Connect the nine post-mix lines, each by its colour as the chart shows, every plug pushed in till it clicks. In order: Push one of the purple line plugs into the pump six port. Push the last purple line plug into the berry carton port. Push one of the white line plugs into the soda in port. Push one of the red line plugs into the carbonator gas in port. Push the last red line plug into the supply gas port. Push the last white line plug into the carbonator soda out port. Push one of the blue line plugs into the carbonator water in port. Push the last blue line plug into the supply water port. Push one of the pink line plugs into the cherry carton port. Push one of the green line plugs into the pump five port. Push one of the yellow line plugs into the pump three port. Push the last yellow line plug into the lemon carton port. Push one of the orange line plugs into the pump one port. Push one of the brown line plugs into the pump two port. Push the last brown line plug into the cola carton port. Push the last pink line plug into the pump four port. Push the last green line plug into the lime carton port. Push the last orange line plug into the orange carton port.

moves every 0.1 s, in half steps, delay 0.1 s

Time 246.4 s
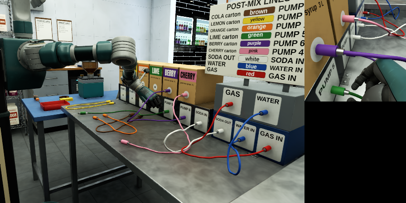C513 R509564536553579530549500413008t514533623i515566626m507545563r490542557l478541552e469494471

R395466521500512498500m500497506r500499507l500499503e499488544
R399472525500512498500m500498508l501497504e498492554
R409476524500510498500i500499500m500498504l500499504e498494552
R429482523500508500500m500500502r500500502l501499503e494484553
R451490521500506500500m499501502r500500502e493478545
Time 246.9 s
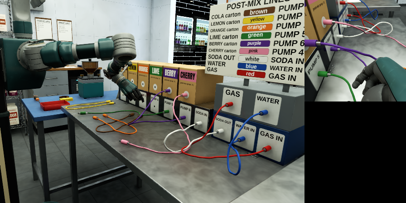C513 R484556541557578525541500409013t514527624i515568625m507542571r490541564l478539558e469490481

R473494514m499502503l500500501e494482528
Rm500501502l500500501
Rm500501502
R498500500
B499500501
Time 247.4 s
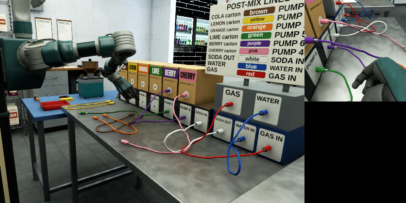C513 R480555543558578524539500408013t514527624i515568625m506543574r490541566l478539560e467487488

B495504510
B486511527
B475520546
B467526559
B465528564
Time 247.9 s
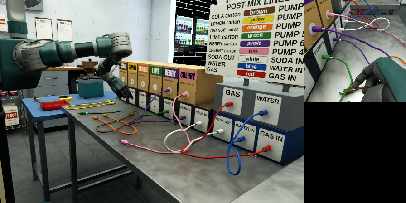C513 R466556554555578530547500412014t514527624i515568625m506544574r490541566l478539560e461487496

B466526561
B471522552
B480516537
B491508518
hold
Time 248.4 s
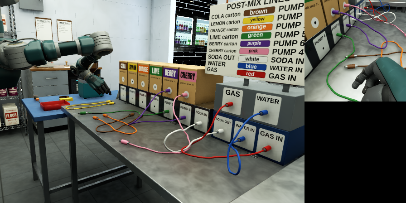C513 R434555572549578539562500422014t514527624i515567625m506544574r490541566l478539560e438487515

hold
hold
hold
hold
hold
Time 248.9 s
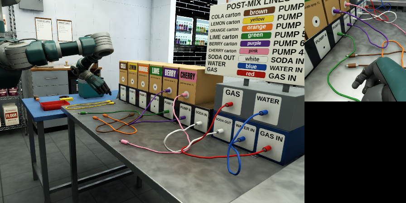C513 R435556572549578539562500422014t514527624i515567625m506544574r490541566l478539560e438487516

hold
hold
R487500521500502500500
R479502544500504500500e473494550
R477506568500506498500e459490571
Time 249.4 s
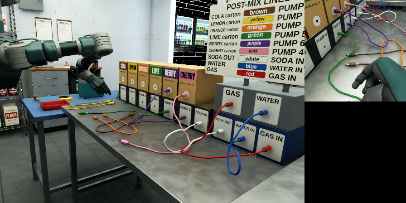C513 R433556575549578539562500421014t514527624i515567625m506544574r490541566l478539560e437487518

R480508582502508498500e453496573
R482512589502508498500
R484514591502508498500
R482520593502508500500
R482528589502508500500
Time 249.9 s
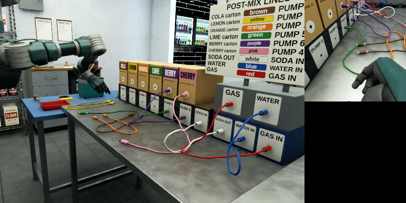C513 R429559598553577535556500417014t514527624i515567625m506544574r490541566l478539560e424488537

R481536573500506498500
R482542557500504498500
R486542535
R489536517502502500500
R492520505
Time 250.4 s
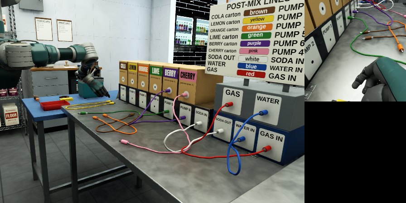C513 R426569613555577532552499414014t514527624i515567625m506544574r490541566l478539560e411499551

hold
hold
hold
R508516503500496500500
R517534509500494500500
R517542509
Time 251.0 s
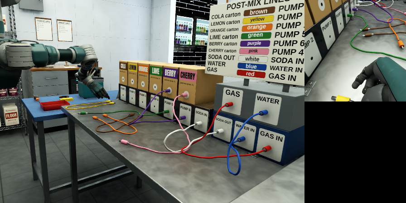C513 R426572614555577533552500415014t514527624i515567625m506544574r490541566l478539560e409501552

R511536507
R502528502
R500518500
R498514498
R498512498
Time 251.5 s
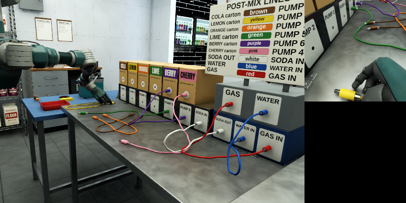C513 R429581616554577534553500415014t514527624i515567625m506544574r490541566l478539560e408507553

hold
hold
R500506500500500500500t499503499i500496499m500500499
Rt500512497i502487497m500500497r500500497l501501498
Rt501520494i503479493
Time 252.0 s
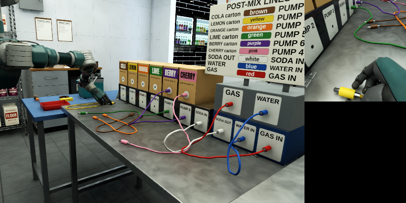C513 R429581616554577534553500415013t516528624i515567625m506544574r490541566l478539560e407508553

Rt501522493i503479492m500500497r500500497l501500497
Rt500519493i502482493m500500497r500500497l501500497
Rt500519493m500500497
Rt500520493i503482493m500500497r500500497l500500498
Rm500500497r500500497l500500498
Rm500500497l500500498
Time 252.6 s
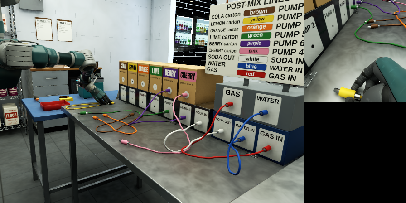C513 R429582616554576535553500415003t517534623i516560623m506544569r490540561l479540555e407508553

R498500498i503481493m500500497r500501497l500501498
R498490498
R498474496m500500497r500501498l500501498
R500452496t500516494i503483493m500501498r500501498
R503434492t500508498i502490497m500501498l500501498
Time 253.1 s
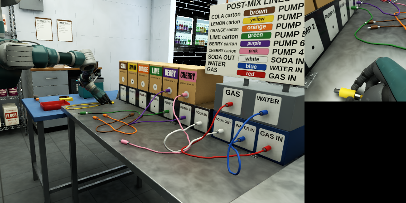C513 R429580616554577534553500415002t516535623i516560624m507544565r490541557l478540552e408507552

R513422481500498500500t499505499i501493498r500501499
R526422466r499502499
R544440447498498502500t500509498i501491498
R560464434498498502500t501513496i502489496
R569482429498498502500t501511497i501490497
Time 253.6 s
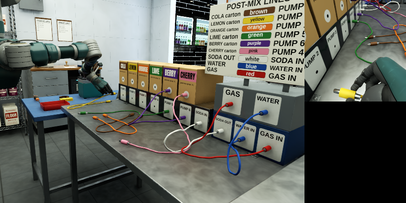C513 R435562609553577535555500416005t515533624i516560624m507545563r490543556l478541551e418494544

R571490429498498502500t501509497i502491497
R571498431498498502500
R574504433
R578512440498498500500i501491497
R579522448496498502500
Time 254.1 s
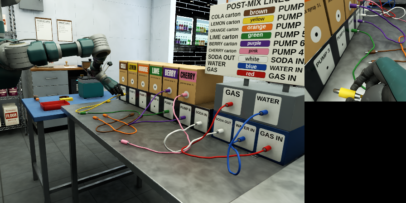C513 R454561591551579535556501417004t516533624i516560625m507545563r489543556l478542550e433489525

R574532467498498502500
R565538483e516534475
R548536497t501511497i501490497e509538489
R532528502498500500500t501513496i502488496
R516514503t502516495i503485495
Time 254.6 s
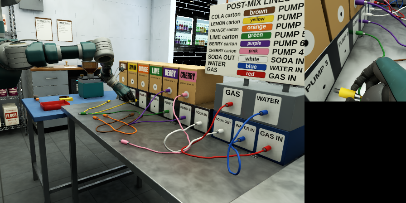C513 R473569583549580535558500418004t516533624i516560625m507545563r489543556l478542550e439494516

Rt501509497i502491497
Ri501491497
hold
R496498500502498500500
hold
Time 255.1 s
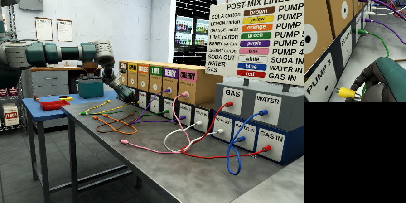C513 R475571584549580534558500418004t516534624i516560625m507545563r489543556l478542550e439496517

R502498504
R511498509
R513500511
R511500509
R507498508
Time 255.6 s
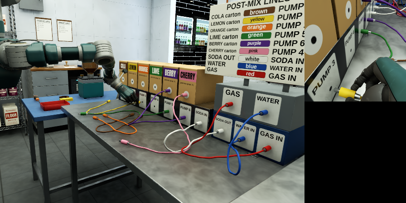C513 R477571585549580535558500419004t516534624i516560625m507545563r489543556l478542550e438496517

R504496506
R502498504
R504498504
hold
hold
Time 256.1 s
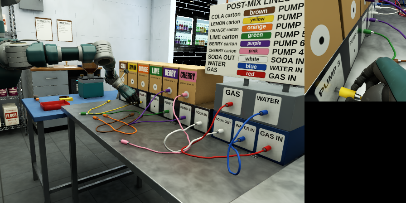C513 R479571587549580535558500419004t516534623i516560625m507545563r489543556l478542550e438497519

R500498500t501512496i502488496
R502498502t502520493i504480492m500500501r500499501l500500501
R504498504t503531486i506470485
R507498508500504498500t505535482i507466481
R507498512500506498500t505537479i507462477
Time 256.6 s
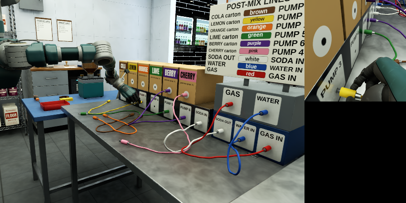C513 R480571587549580535558500419002t515535623i516560625m507545563r490542556l478542551e438497519

R505498512500508500500m500500499r500501499
R505498512502508500500t506536480
R507498514502506498500
R507498516502506498500
R507498514
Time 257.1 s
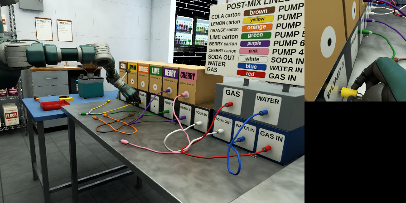C513 R480571589552580531552500415001t514537622i515562625m507545563r490543556l478542551e436499523

Rt508534481i509460476l501500499
hold
hold
R498498504t506526488i506468484
R494498500t502509497i502488497
Rt500499500i500501500
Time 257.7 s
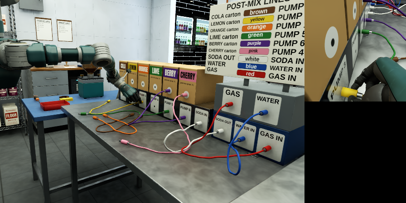C513 R481571590552579531551500414001t514538622i515562625m507545562r490543556l478541550e435499524

R492494501t499499500i499501500
R477480490t500498500i500501500
R456464477500496500500t499497500i500500499
R432450475500486500500t500493500i500503499m500500502r500499502l500499501
R415448482500478500500t501492501i500504500l500498505
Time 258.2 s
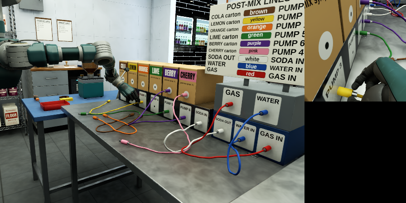C513 R477568588552579532552500415004t514536622i515565625m507545562r490543556l478541550e437496521

R406460506500470498500t501493502i500502501m500498507r500498506l500499504
R406474535502464498500t501495502m500499510r500498509l501499508
R408488556502460498500t501502500i500496499r500498507l501499505
R410492568502460500500t501499500i500499499m500501504r500500502l501500502
R415496572502462500500m499501502r500500501l500500501e475492544
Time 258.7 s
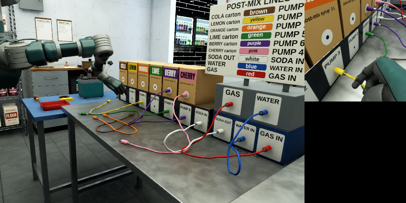C513 R454559593542578546574500433013t514527624i515567626m507543572r490540565l478539558e437489519

R417500574502462500500i500501501r500500501
R417506574502462498500
R421514574502464500500
R430530567502466500500
R444542556502472500500
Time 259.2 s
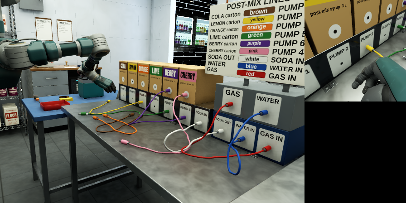C513 R432560613525577558592500461014t515526624i515568626m506544574r490540566l478539559e430489531

R463548539502480500500
R480542523502488500500
R491524509502494500500
hold
R496498498
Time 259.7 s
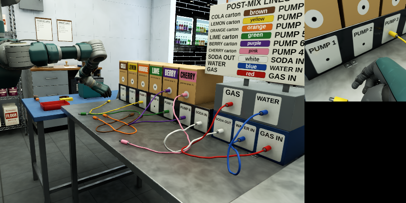C513 R423570623515577563597500477014t515526624i515567626m506544574r490540566l478539559e425495537

hold
R498502502
R499516514
R500532524
R498540524
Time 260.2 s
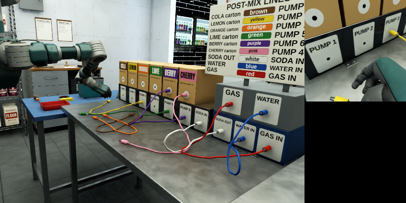C513 R423571624515576563597500477014t515526624i515567626m506544574r490540566l478539559e425496538

R499538516
R499528508
R500520502
R498514500
R498512500
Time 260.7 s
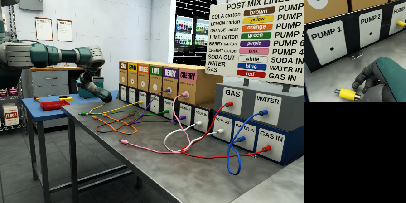C513 R423580628515576563597500477014t515526624i515567626m506544574r490540566l478539559e422503542

R496506500
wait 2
Rt499502500i499496499
Rt499504501i500494500
hold
Rt499504500i500495500
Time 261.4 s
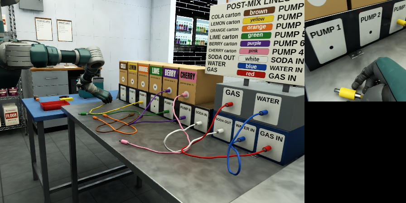C513 R423581628515576563597500476012t516527624i515565626m506544574r490540566l478539559e421504542

R498506498t499506500i501493500
Rt498506500i500494500
Rt498506500
Rt499510496i501490496m500500499r500500499
Rt500519493i503481492m501500497r500500497l501500497
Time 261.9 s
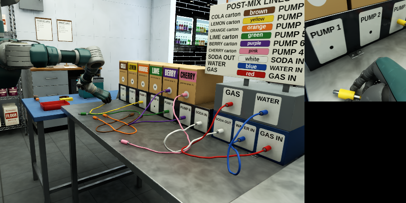C513 R423581628515576563597500477006t517531626i516560627m506544574r490540566l478539559e421504542

Rt501527488i505474487
Rm500500497r500500497
Rt501527489m500500497r500500497l501501498
Rt501526490i505475489m500500497l501501498
Rm500500497r500500497l501501498
Rm500500497r500500497l500500498
R496502498
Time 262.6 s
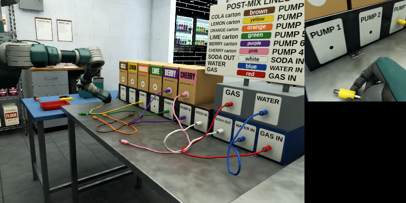C513 R424581629515576563597500476004t517533624i516558625m506544568r490540560l479540554e421504542

R496490498m500500497r500501497l500500498
R496474498
R500446496500502500500t501523491i504477490m500500497l500501498
R507428489500506500500t501515495i503484494m500500497r500501499e509454489
R520422477498518500500t500512497i502487496
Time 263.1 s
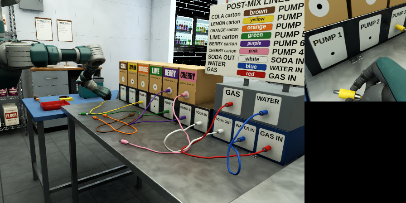C513 R424574628516576563597500476004t516533624i517558626m507545564r490541557l479541552e422500541

R532424466496530500500r500501499l500501499
R539428459496536500500t501514496i501486495r499501499
R543430457496538500500t502517494i502484493
R543432455498540500500t502520493i503481492r499501500
R543432457498540500500t503522492i504479491r500501500
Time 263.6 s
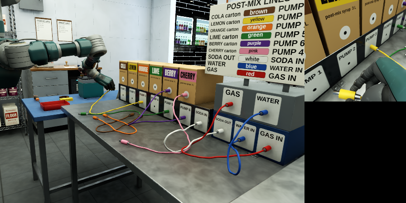C513 R434555618531578554586500450004t515532625i516558626m507545563r490542556l478542551e425489536

R545436459498538500500t503524491i504477490
R550440464496538502500t504527489i505475488
R559456478498536502500t503523491i503477490m500501500
R566474491498532500500t502515495i500484494
R558494504498522500500t502512496i502488496
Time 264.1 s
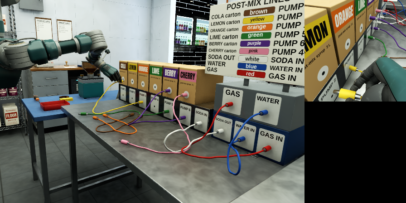C513 R449541609546579540565501424004t516533624i516558625m507545562r490543556l478542550e427483533

R543504509498514500500
R522504506t502514496i502486495
Rt502513497i502487496
hold
Rt501513496
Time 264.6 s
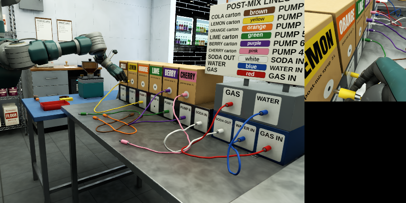C513 R457542610549580535558500419005t517532625i516559626m507545562r490543556l478542550e425486535

hold
hold
hold
R496498500
hold
R498500500
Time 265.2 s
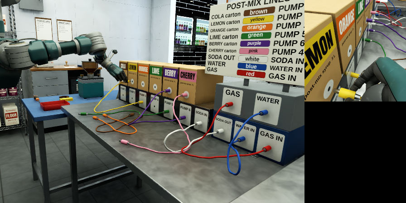C513 R457542610549580535558500419005t517532624i516559626m507545562r490543556l478542550e425486535

R504500502498502504500
R508502503494502506500
R508502505496502506500
R506500506
R504498506500500500500
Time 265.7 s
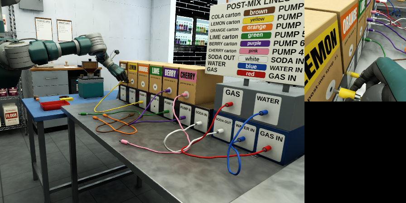C513 R459542611546582532557500418005t517532624i516559626m507545562r490543556l478542550e424487537

R504498506
R504498504
R502498502
R500498502
R500498502t501515496i503484494
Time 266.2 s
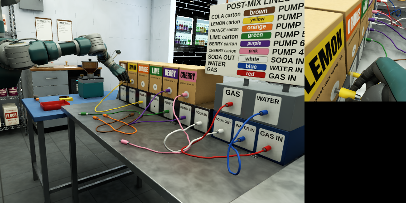C513 R460542612546583532557500418005t516533624i516559626m507545562r490543556l478542550e423487538

Rt502517495i504481493
Rt502520493i504479491
Rt503526490i505473487l500500501
R502498502t504538481i506461477m500499501
R504498506t505541477i508459473
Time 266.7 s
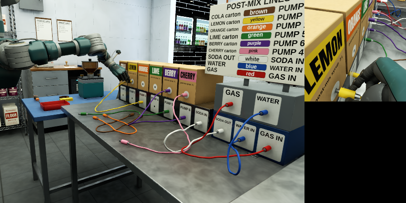C513 R460542612546583532557500418004t517533625i518559626m507545563r490543556l478542550e423487538

R507498508500502500500t506542477i509459474
R507498510500506500500i510458473l501500500
R505498510500508500500m500501499
R505498510502506498500
R507498512502506498500t507538479i510455472
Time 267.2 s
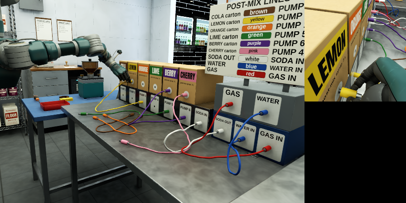C513 R461542614547583530554500416002t515536624i515560626m507545563r490543556l478542551e421489541

R509498513502506498500
hold
Rt510535481i511453470
R504500504500500500500
hold
